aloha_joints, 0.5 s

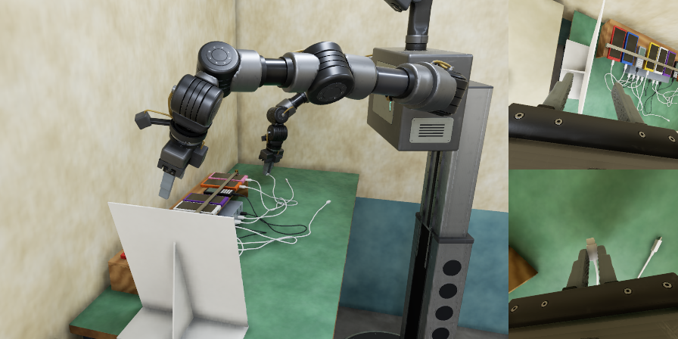R joints 63 62 -97 89 -53 -28 159, 483 -534 76, 21 -22 -95, -73 -68 0, 15. L joints 106 32 -142 21 -53 68 91, 711 516 423, 33 -36 -87, -27 -92 28, 60. Torso joints 922. Base. Camera 543 1330 732, 0 -94 -33, -100 0 0
[1.845, 0.556, -2.473, 0.365, -0.919, 1.185, 1.589, 0.54, 1.106, 1.081, -1.685, 1.545, -0.923, -0.494, 2.778, 0.14, 0.922, 0.000, 0.000, 0.000]

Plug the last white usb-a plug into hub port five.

[1.845, 0.557, -2.474, 0.365, -0.918, 1.186, 1.589, 0.54, 1.126, 1.075, -1.676, 1.703, -0.977, -0.538, 2.719, 0.00, 0.922, 0.000, 0.000, 0.000]
